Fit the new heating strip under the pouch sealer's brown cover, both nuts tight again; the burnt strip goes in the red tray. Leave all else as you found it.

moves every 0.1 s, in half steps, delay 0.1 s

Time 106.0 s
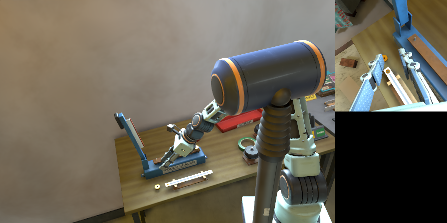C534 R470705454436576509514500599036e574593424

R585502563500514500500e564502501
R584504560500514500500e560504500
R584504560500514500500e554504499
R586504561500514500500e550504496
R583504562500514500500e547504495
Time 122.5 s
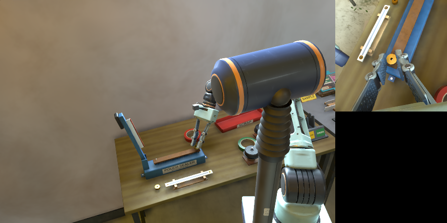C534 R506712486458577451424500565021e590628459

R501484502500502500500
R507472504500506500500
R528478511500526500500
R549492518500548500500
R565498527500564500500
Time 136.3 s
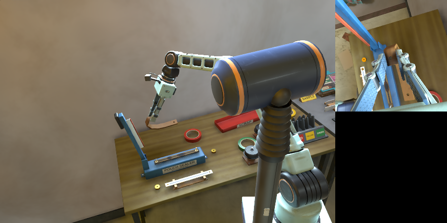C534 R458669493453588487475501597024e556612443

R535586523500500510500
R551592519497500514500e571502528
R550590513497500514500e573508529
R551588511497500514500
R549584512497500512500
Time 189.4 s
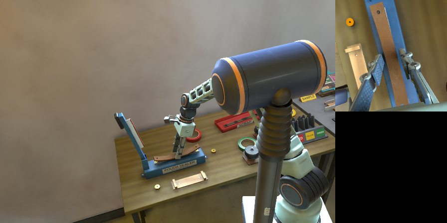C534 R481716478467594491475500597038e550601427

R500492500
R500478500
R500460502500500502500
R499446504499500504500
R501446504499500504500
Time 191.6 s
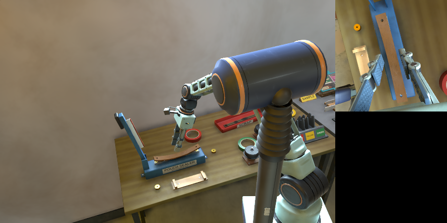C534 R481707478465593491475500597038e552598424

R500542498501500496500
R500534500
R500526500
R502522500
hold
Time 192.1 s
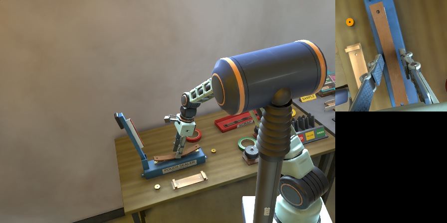C534 R482716478467594491475500597038e550600427

R500504500
hold
hold
R500500498500500500488
hold
hold
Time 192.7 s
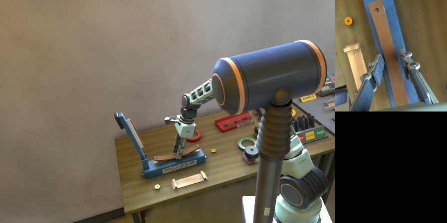C534 R482717478467594492476500597032e550601427

hold
R498500501
hold
R498500501
hold
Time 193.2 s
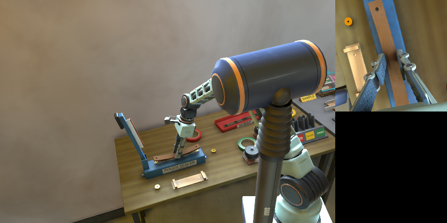C534 R481717478467594492475500597026e549601427

R498500501
hold
hold
hold
hold
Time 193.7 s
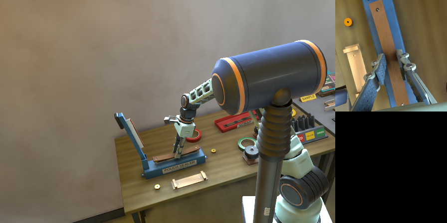C534 R481717479467594492475500597026e549601427

R498500500
hold
hold
R498500500
hold
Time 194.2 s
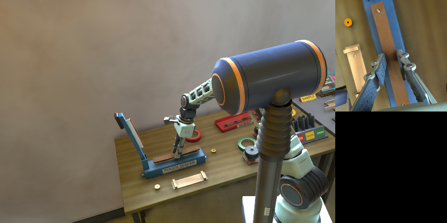C534 R481717478467594492475500597026e549601427

hold
hold
R500502500500500500512
hold
R500500500
hold
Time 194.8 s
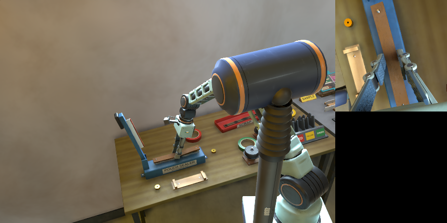C534 R480717478467594492475500597038e549601427

R500490500
R500476500
R500458500500500502500
R502442500499500504500
R504440501499500504500
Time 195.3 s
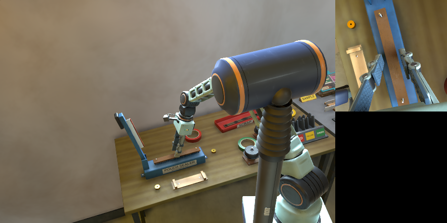C534 R480712478466594491475500597038e550600426

R502452500499500504500
R500472502
R500488500
hold
hold
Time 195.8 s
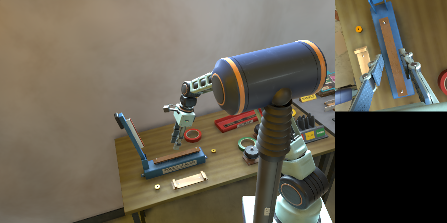C534 R481701478464593491476500597038e553596422

hold
R490502489499504504497
R478504474498508510500
R462508453496514516500
R449512440497518520500
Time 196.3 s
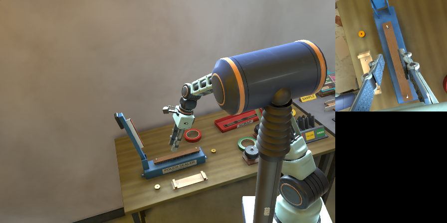C534 R478702475459591491480500598035e554595421

R441512430498520524500
R436514424498522526500
R438522425498522526500
R445534431499522522500
R462544445501516513500
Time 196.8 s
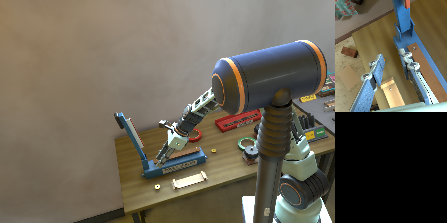C534 R461707455439579499499500600035e557592417

R477552459500512506500e518532568
R483554467500508502500
R491544477500506500500
R494526484e551570601
R495506497e529540550
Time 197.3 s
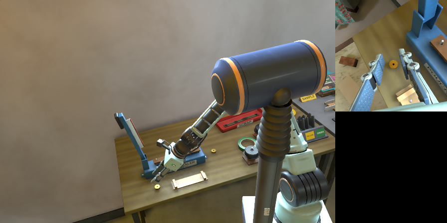C534 R456719446437577506509500600035e563603436

R497502497500500502500e507512514
Re501502502
hold
R500506498
R503522497
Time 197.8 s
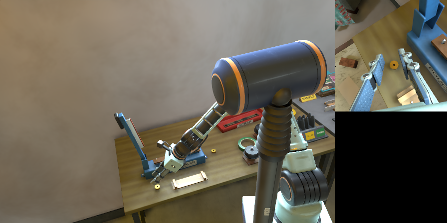C534 R456720446436577506510500600035e567608443

R505538495
R503546497
R500540498
R500534500498498501500
R500524500
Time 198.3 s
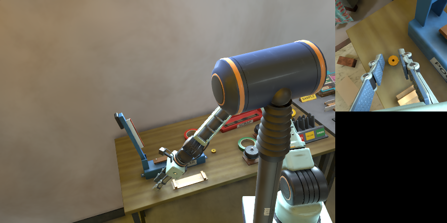C534 R457730445436577506510500600035e569620453

R500512500500500500500
hold
hold
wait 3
R502500500
hold
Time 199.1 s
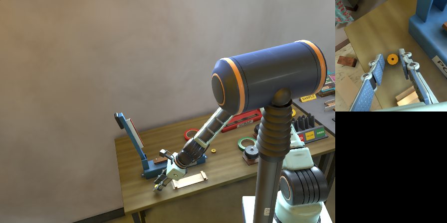C534 R457732445436576506509501600035e569624456

hold
hold
R500502500500500500478
hold
hold
hold
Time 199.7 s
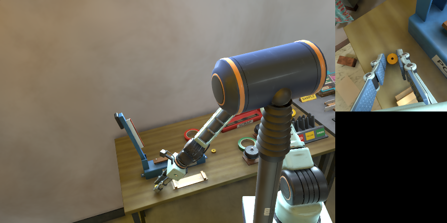C534 R457732445436576506509500600022e569624456

hold
hold
hold
hold
R500492500
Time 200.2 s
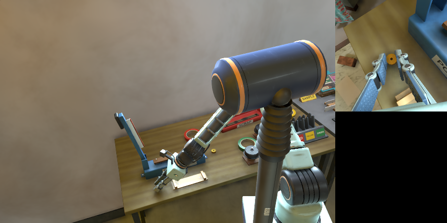C534 R457732445436576506509501600021e569624456

R500472500
R501460502500498500500
R503462505500492498500e493440455
R505472505499488498500
R500472506500488500500
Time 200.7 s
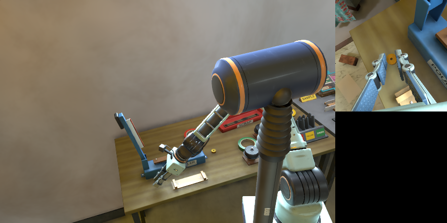C534 R458725445436577502504501600021e567611446

R496464509501490502500
R497460512501490502500
R499454514500482500500
R502438533500462500500
R507436553499444498500
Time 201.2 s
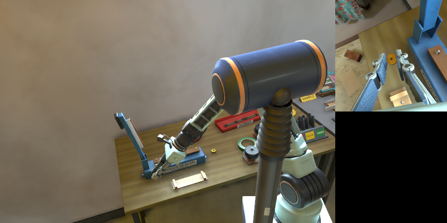C534 R457714448435576493490500599021e557598427

R513462581499434498500
R513492596498432500500
R511506596500438502500
R512508585500446502500
R509510562500458500500
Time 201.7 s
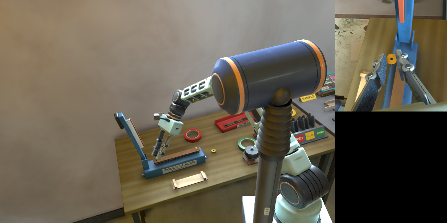C534 R460707473453577456432501574021e547617444

R503514536500474500500
R500510516
hold
R500500500500500502500
hold
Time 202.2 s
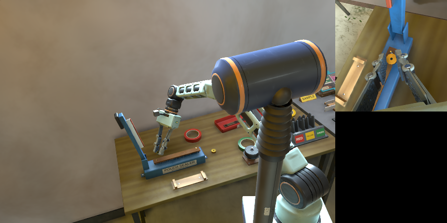C534 R461709478458577451424500565021e543626449

hold
R492500492
R482500481
R479502476
R483506479
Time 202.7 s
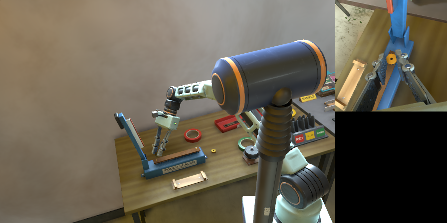C534 R458709475458576451424500565021e543626448

R491510487
R497514495
R500516500
R500516500
R500512500
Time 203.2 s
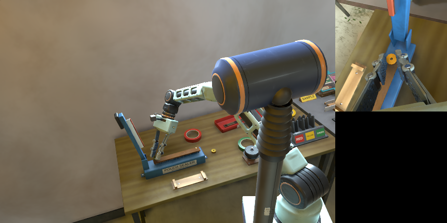C534 R456713473458576451424500565021e541626448

hold
hold
R500502500
R500504500
hold
hold
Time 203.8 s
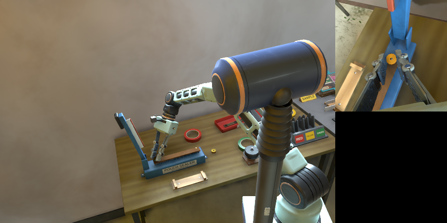C534 R457714473458576451424500565021e541627448

R500502500500508500500
R500502500500518500500
R500502498500534500500
R499502496500548500500
R499502496500558500500
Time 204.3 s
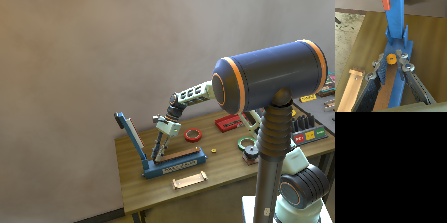C534 R457714473449576460438500578021e545621446

R499502496500562498500
R498502493500562498500
R498502493500562498500
R498502493498558500500
R497502495498550500500
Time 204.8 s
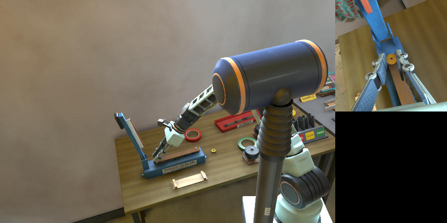C534 R457714472435576499498499600021e554602431

R497502495498538500500
R497502495498522500500
R497502495498508500500
hold
R499502498
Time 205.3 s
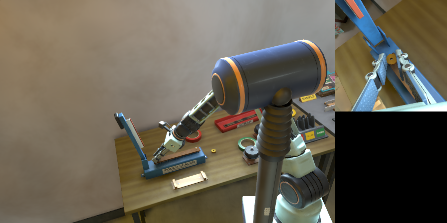C534 R457714471436576513519499598021e555599428

hold
R499502498498498500510
R499502498498498500508
hold
R498500501
hold
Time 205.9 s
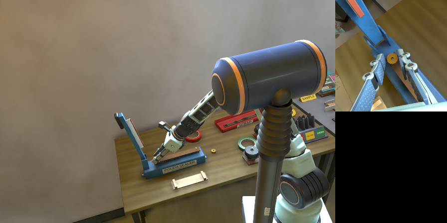C534 R457714471436576512518500598029e555599428

R500498508500496500500
R499498514500492500500
R486500513498488500500
R474502506500488498500
R479500495502490500500
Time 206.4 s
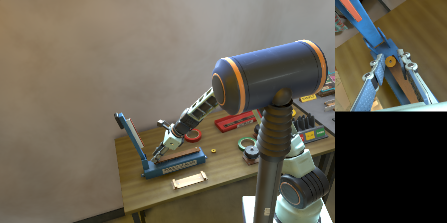C534 R455714472436576506511501599030e553601429

R492500484502490500500
R512500484500490500500
R529500493500488500500
R538500495498488500500
R536500497498488500500
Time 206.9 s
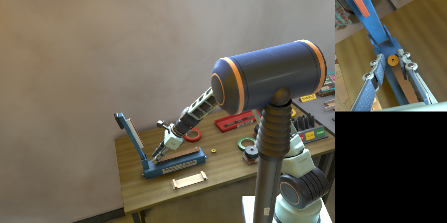C534 R457714471436576501501500600030e553601430

R520500509500488500500
R506500518500488500500
R485500517500490500500
R470502505500490500500
R461502501500490500500
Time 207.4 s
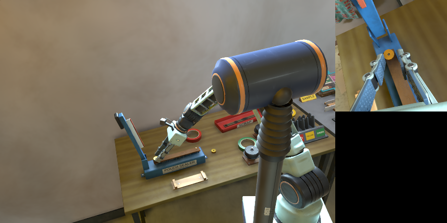C534 R459714473436576494491500600030e554603432

R463500499500490500500
R478500488500490500500
R496500483502490500500
R518500486501490502500
R531498499500490502500
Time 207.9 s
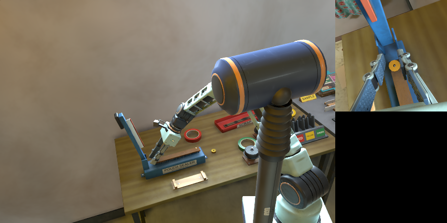C534 R455714470437576487480499598030e551605434

R536500505498488500500
R534500504498488500500
R519502513498488500500
R501502519500488500500
R480502514500490500500
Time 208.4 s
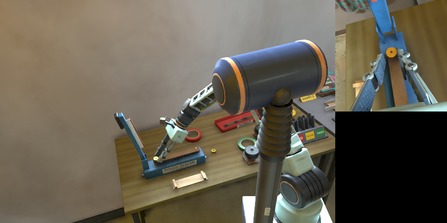C534 R461714473438576481470500595029e553607437

R469500499500490500500
R463500491502490500500
R466500489502490500500
R482498483500490500500
R500498482500490500500
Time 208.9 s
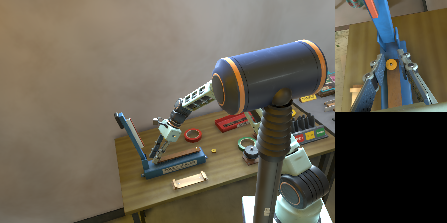C534 R453714472441577474460500592029e548611439

R518498492500490502500
R529500509500490502500
R537502515500488500500
R535502517500488500500
R516502518499488498500
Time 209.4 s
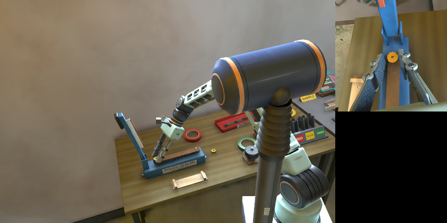C534 R460714473443576468450499587030e550613442

R495502519499488498500
R478500507500488500500
R471500491500490500500
R466500481502490500500
R466500479501490502500
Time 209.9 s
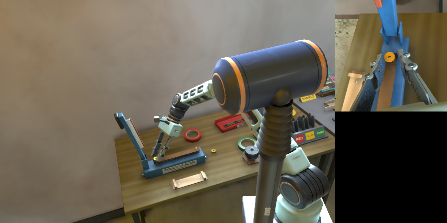C534 R457714473448577462442501581030e547618444

R486500480500490502500
R504500483500490502500
R519500497500490500500
R527498515500490500500
R531500524500488500500
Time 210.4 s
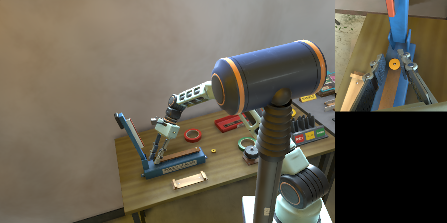C534 R456714470451576457434500575030e544619444

R531500526500488500500
R511500523500490500500
R489502518500490498500
R474502498500488498500
R472500481500490500500
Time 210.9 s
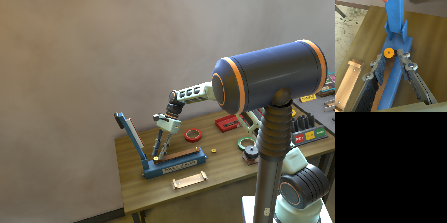C534 R458714476456577453427500568030e544626448

R478500482500494502500
hold
hold
hold
R485498492
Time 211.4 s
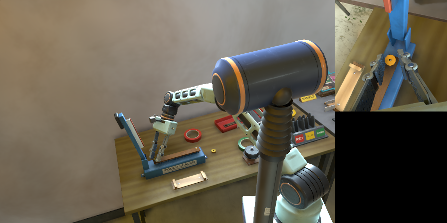C534 R456714473459576450423501564030e540628448

R480498483
R491498479
R510498486
R522500501
R524500518
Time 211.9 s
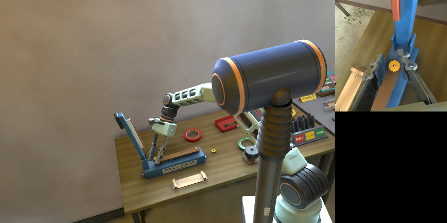C534 R455714469458576451424500565030e541625447

R528502528
R528502530
R511502523
R489500518
R476500496
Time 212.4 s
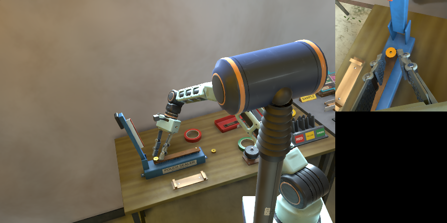C534 R458714476458576451424500565029e542628449

R476500480
R478500480
hold
hold
hold
R485500492
